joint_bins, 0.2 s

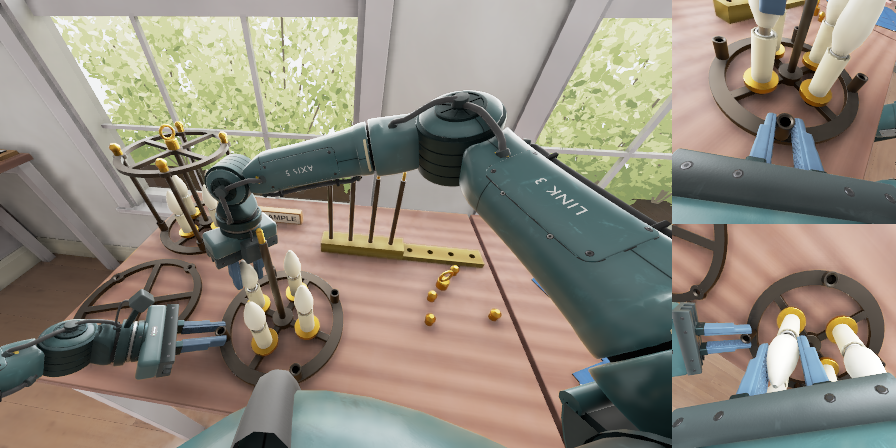R joints 100 0 -108 78 -70 69 41, 439 89 122, -7 12 -99, 51 -85 -14, 32. L joints 67 69 -106 108 -27 28 -103, 382 163 33, 15 -85 -50, -98 -18 0, 20. Torso joints 382. Base. Camera 112 -17 518, 74 -16 -66, -21 -98 0

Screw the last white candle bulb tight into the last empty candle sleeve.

121 122 136 115 125 146 45 110 128 128 128 128 128 128 128 36 128 128 128 128
